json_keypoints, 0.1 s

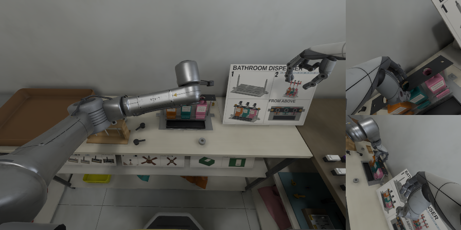R 549 -416 327, 0 0 -100, 82 57 0, 36, tips 14 24 134, 26 77 136, 7 77 135, -11 43 71. L 665 -58 143, 1 0 -100, -100 0 -1, 35, tips 14 -25 134, 26 -75 135, 7 -76 135, -11 -47 60. Base. Head 1 51. Camera 132 -1 651, 63 1 -78, 2 -100 0
{"right": {"points": [550.0, -415.9, 446.9, 526.2, -431.7, 327.0, 572.6, -399.5, 326.8], "thumb": [14.3, 24.2, 133.7], "index": [25.5, 77.0, 135.5], "middle": [6.6, 76.8, 135.1], "ring": [-10.8, 43.5, 71.0]}, "left": {"points": [663.8, -57.4, 263.5, 637.3, -57.5, 143.3, 692.0, -57.5, 143.7], "thumb": [14.3, -24.7, 133.9], "index": [25.6, -75.5, 135.5], "middle": [7.4, -75.8, 135.1], "ring": [-10.7, -47.0, 60.2]}, "base": [0.0, 0.0, 0.000], "head": [0.019, 0.885]}

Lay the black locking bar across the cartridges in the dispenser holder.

{"right": {"points": [549.9, -415.8, 446.8, 526.1, -431.7, 326.9, 572.6, -399.5, 326.8], "thumb": [14.3, 24.9, 133.7], "index": [25.5, 76.8, 135.5], "middle": [7.2, 76.2, 134.8], "ring": [-10.8, 43.3, 71.2]}, "left": {"points": [662.1, -56.8, 260.9, 644.0, -57.9, 140.6, 683.8, -57.5, 141.2], "thumb": [15.4, -44.0, 129.8], "index": [24.5, -65.5, 133.3], "middle": [6.9, -66.7, 132.1], "ring": [-10.6, -47.0, 60.2]}}
